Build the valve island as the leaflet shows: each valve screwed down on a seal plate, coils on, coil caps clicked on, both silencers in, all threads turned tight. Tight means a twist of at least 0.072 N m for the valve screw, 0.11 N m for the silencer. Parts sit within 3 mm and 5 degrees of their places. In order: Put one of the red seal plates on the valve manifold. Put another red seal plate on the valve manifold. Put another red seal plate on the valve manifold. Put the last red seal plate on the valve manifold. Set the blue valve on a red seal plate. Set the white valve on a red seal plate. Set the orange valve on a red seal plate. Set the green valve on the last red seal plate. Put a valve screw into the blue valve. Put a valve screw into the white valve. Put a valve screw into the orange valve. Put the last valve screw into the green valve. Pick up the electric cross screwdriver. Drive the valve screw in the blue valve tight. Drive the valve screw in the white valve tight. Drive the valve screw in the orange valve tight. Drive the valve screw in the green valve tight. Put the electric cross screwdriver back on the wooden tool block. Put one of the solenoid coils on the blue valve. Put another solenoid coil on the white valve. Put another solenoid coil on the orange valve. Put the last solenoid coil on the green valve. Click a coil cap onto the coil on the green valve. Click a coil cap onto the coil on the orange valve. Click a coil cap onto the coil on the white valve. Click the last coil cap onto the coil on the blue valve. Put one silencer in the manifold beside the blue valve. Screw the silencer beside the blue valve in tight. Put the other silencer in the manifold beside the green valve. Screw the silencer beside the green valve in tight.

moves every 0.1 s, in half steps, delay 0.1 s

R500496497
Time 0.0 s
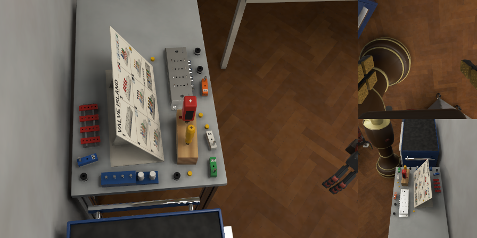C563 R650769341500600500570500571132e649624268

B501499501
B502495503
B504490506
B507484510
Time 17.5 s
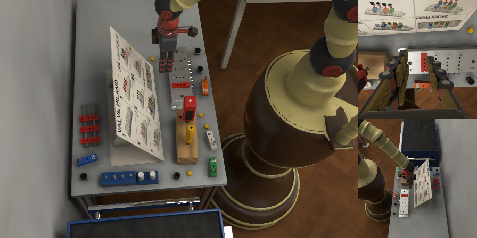C563 R509764436499600500489499599030e585622422

R411440464498498501500
R409448461498498501500
R406456461
R403462461500498500500
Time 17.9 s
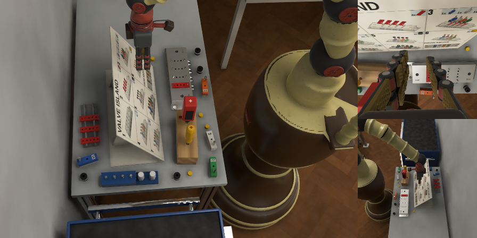C563 R488750427500600500487500599030e575625418

R402474459
R399486459500498503500
R400502460
R403516461498498501500
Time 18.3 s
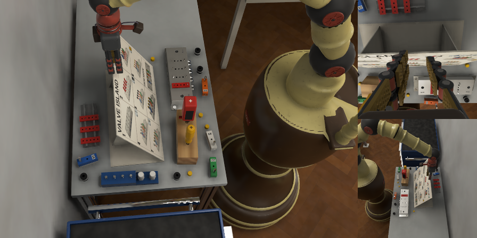C563 R468746419501600500486500599030e564632416

R410538463498498501500
R418558466500498503500
R434578474500498503500
R451592481
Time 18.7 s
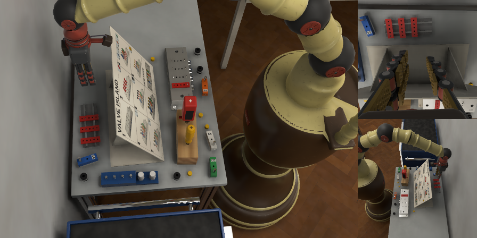C563 R446755410501600500485500599031e544652411

R467602488
R482608494
R496610498
R501610502
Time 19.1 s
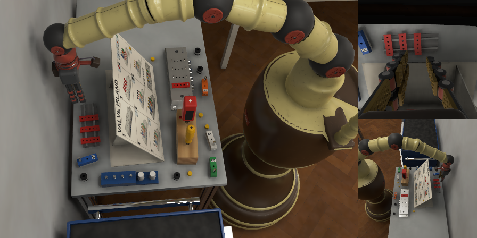C563 R439778407501600500484500599030e535667410

R504610502
R504604502
R504584502
R504558502
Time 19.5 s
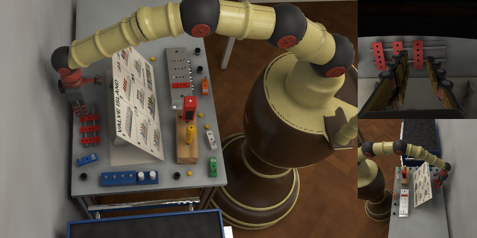C563 R439798407501600500484500599030e532677410

R504528502
R504506502
hold
hold
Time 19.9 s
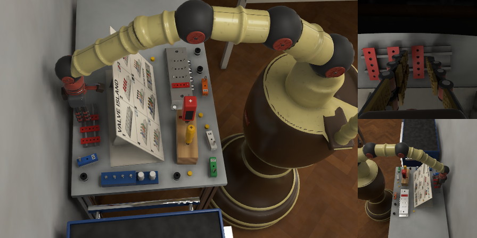C563 R439806407500600500484500599030e530681410

R504518502
R503536503500498500500
R504534502
R501516502
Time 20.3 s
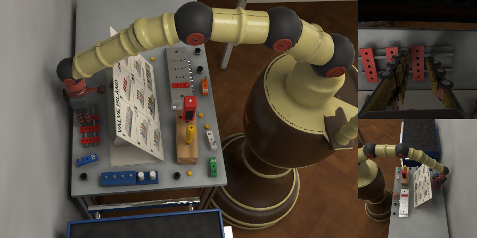C563 R440810407500600500484500599031e529685410

hold
R504498502
hold
R501498502500500500489
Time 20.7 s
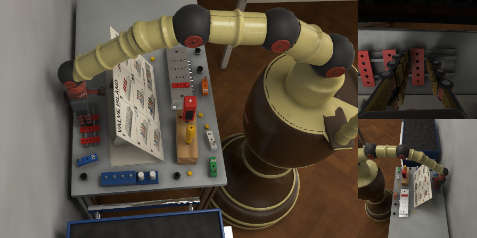C563 R440813408500600500483500599031e529686410

hold
hold
hold
R503498500
hold
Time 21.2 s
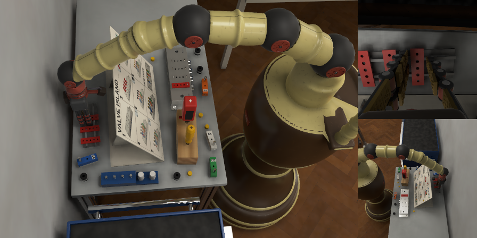C563 R439813408500600500484500599026e529686410

hold
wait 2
R503498500498500501496
hold
hold
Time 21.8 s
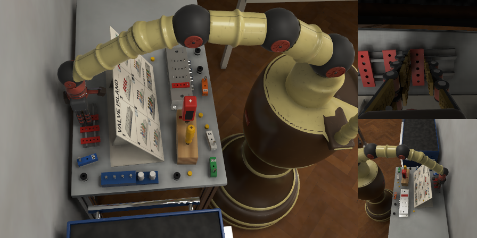C563 R440813407500600500484500599022e529686410

hold
hold
hold
R501472502
R501444502
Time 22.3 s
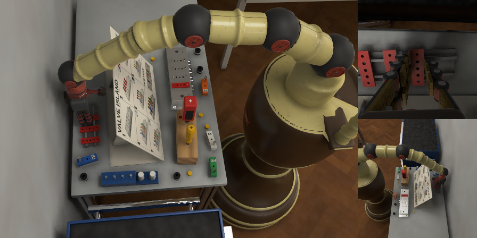C563 R440813407500600500484500599022e529686410

R501408502
R507392502502500499500
R504380502
R503382500
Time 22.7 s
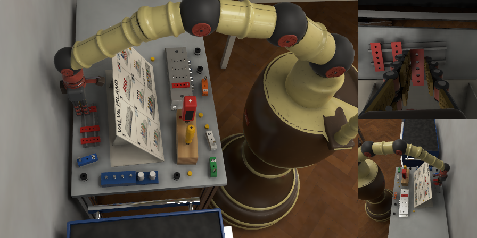C563 R440791408499600500483500599022e534671410

R505382503
R514384507
R523384512
R532386517
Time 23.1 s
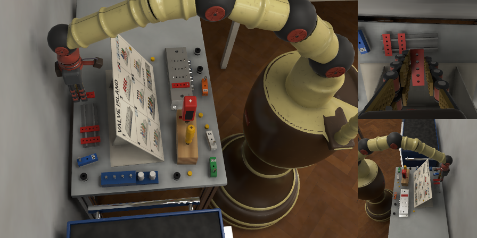C563 R441770408499600500483500599022e539661411

R548396527499502498500
R563408536
R580428543
R591448547502502499500
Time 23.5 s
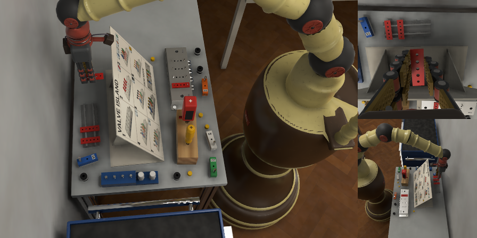C563 R454748415499600499484500599022e555640414

R598474554
R600492555500502497500
R601512554
R598524554500502497500
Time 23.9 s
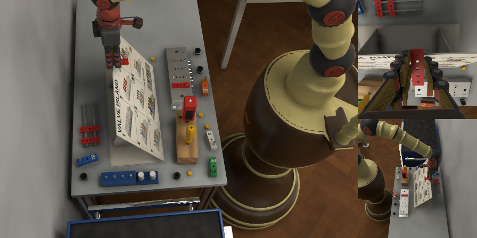C563 R473745425499600500486500599022e566630418

R597536552502504499500
R595542549
R591550547
R586556545500502497500
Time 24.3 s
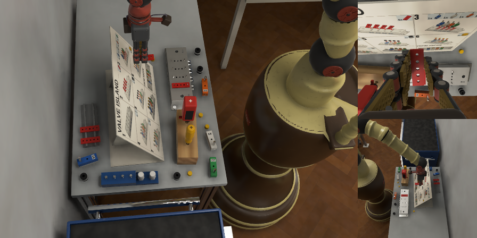C563 R493754436499600500487500599022e578624422

R582564544
R578570542
R575576537500502500500
R570578535
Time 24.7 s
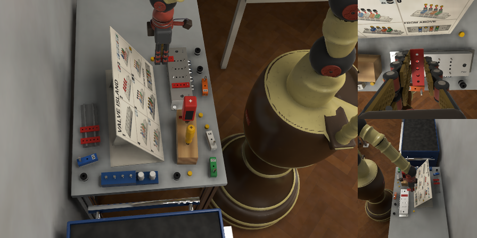C563 R510769446500600499488501599022e582625427

R564584533
R556590527
R544594518503502500500
R530592514
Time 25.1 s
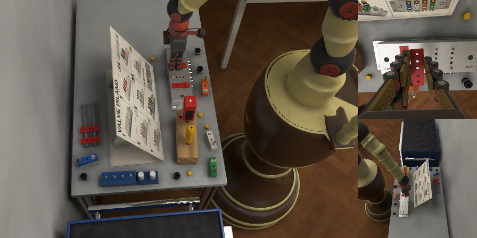C563 R523791453500600499490501599022e576633434

R516570507
R507544502
R504518499
hold
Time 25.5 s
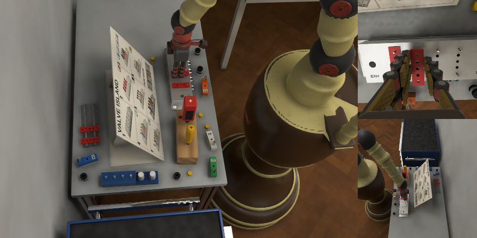C563 R525802454500600500490500600022e570640437

hold
Re483502504
hold
hold
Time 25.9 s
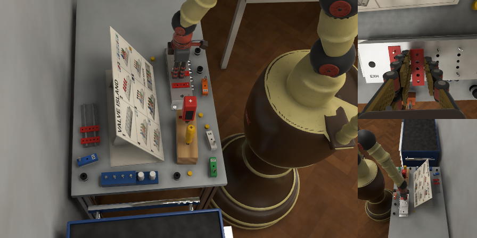C563 R525802454500600500490500600022e570639437

R500502497
R500508497
R502512496
R502514499
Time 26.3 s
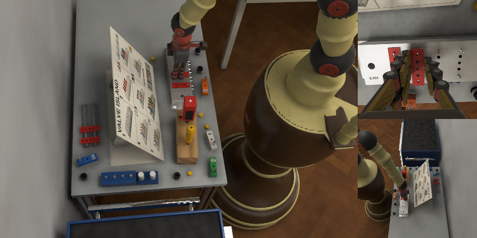C563 R525804454500600500490500600022e568641438

R503516497
R502516499
R502508499
hold
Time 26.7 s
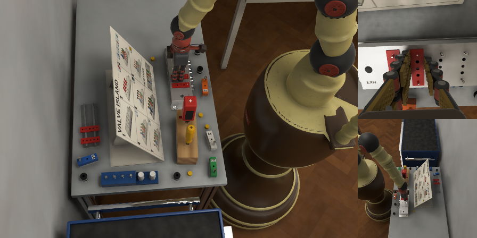C563 R525807454500600500490500600022e567643438

hold
R502502499500500500510
R502502499500500500505
hold
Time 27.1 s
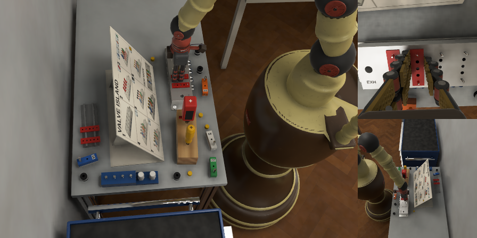C563 R525807454500600500490500600022e566643438

hold
hold
hold
hold
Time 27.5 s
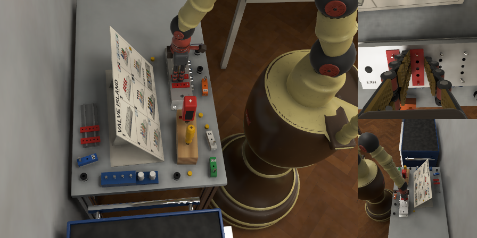C563 R525807454500600500490500600026e566643438

hold
R502484499
R502460499500500503503
R496428495
R494406489500500500500
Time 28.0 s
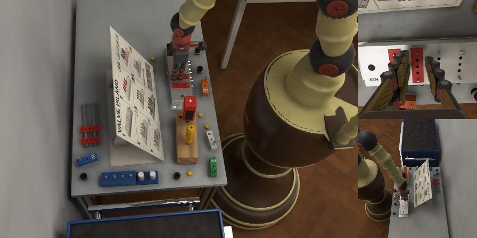C563 R524800453499600500490500600027e571638437

R478396482
R468398474
R456402469
R448408465499498498500
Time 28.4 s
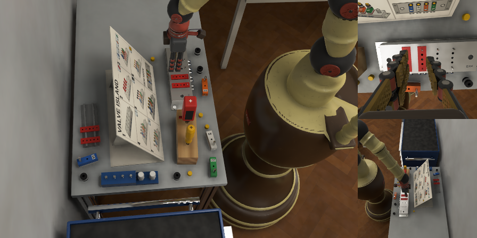C563 R519781449499600500490500600030e579629431

R443414459
R438420456
R433426454500498500500
R431432451
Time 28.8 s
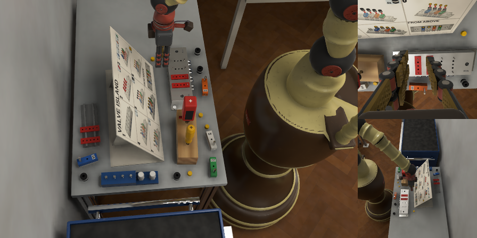C563 R506764441500600500489500599030e583623425

R426440447
R423446447498498501500
R422452445
R420458444497498500500
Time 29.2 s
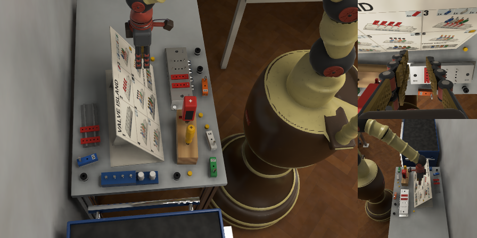C563 R490752430500600500488500599030e578624420

R416466442500498500500
R415476441500498500500
R416486439498498501500
R415496441
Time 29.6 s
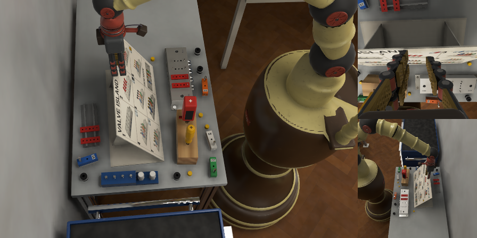C563 R469746415501600500486500599030e565631414

R416512442498498501500
R419528445
R425546450500498503500
R435562455500498503500
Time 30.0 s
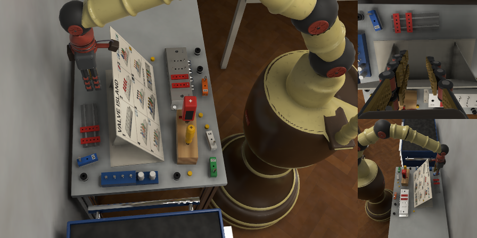C563 R451751403501600500485500599030e550645408

R450580464
R463592474
R479600487
R488604495
